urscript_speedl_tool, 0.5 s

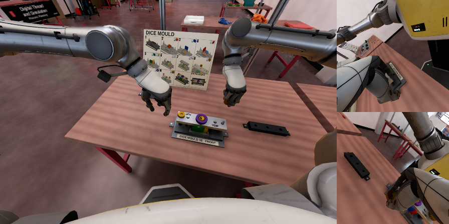R 265 350 359, 0 100 1, 9 1 -100, 13, tips 15 30 134, 17 71 135, 7 48 68, -11 47 60. L -37 316 270, 0 100 0, -93 0 38, 23, tips 14 -24 134, 16 -78 136, 7 -47 80, -11 -44 71. Base. Camera 468, 0 77 64, 100 0 0

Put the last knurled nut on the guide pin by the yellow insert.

speedl(in_tool([-0.081, 0.140, -0.028, 0.00, 0.01, -0.75]), a=5) # right
rq_move(255) # right
set_thumb([0.000, 0.000, 0.000]) # right
set_index([0.000, 0.000, 0.000]) # right
set_middle([0.000, 0.000, 0.000]) # right
set_ring([0.000, 0.000, 0.000]) # right
speedl(in_tool([0.000, 0.000, 0.000, 0.00, 0.00, 0.00]), a=5) # left
rq_move(200) # left
set_thumb([0.000, 0.000, 0.000]) # left
set_index([0.000, 0.000, 0.000]) # left
set_middle([0.000, 0.000, 0.000]) # left
set_ring([0.000, 0.000, 0.000]) # left
set_base([0.000, 0.000, 0.000])
